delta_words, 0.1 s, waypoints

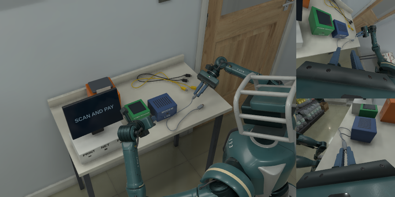R 241 1093 1204, -62 52 -59, -76 -20 62, 10. L -10 975 906, 39 50 77, 83 -56 -6, 32. Base. Camera 1182, -1 68 73, 100 2 0

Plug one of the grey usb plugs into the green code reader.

R left 30 up 17 near 30 tipaway 3 ccw 6 tipleft 5 close 10 L right 21 down 2 away 23 tipright 1 B500501500
